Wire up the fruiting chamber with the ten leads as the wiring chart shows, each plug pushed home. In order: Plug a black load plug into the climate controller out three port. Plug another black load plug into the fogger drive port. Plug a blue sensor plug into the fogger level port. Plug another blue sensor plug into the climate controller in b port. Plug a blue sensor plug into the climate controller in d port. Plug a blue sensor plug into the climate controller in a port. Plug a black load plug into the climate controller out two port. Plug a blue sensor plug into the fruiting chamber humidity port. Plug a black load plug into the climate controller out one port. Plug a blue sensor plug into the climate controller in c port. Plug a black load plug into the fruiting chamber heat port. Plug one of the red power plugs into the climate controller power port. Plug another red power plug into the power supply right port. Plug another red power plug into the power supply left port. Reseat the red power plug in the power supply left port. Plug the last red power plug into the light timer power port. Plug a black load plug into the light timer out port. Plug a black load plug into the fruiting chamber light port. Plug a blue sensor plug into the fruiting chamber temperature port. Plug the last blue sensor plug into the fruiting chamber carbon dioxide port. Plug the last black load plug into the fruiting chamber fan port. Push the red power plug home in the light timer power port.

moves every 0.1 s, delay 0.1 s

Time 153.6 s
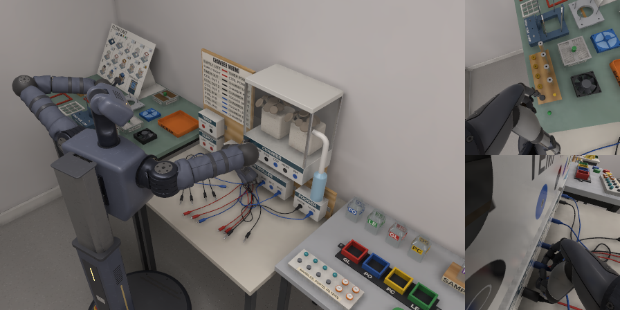C538 R520827621521589541568517429001t517536606i518558608m507546562r490543556l478542550e508737557 L356771664552585490574450456072t515512623i516394624m506456574r490460566l479461560e280701624

R500500499500500500500t500500499i500499500
R499501499t500498500i500501500
R498500499t500497500i500503500
R496494495500501500500t500496500i500503499
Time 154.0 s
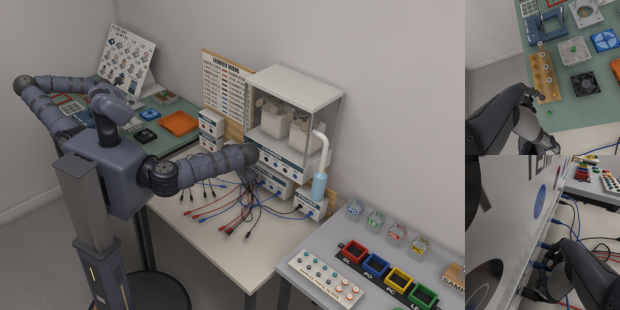C538 R520827621521589541568516429002t517535606i518558608m507546562r490543556l478542550e508737557 L357771664551585490575450456072t515512623i516394624m506456574r490460566l479461560e280701624

R493487490500503500500t500496500i499505499m500499503r500499502l500499501
R488482481499511500500m500498507r500498506l500499503
R484482471499519499500i500502500m500498507r500499504l501498506
R486486466499526499500t501500501m500499507r500497504l500499504e501493497
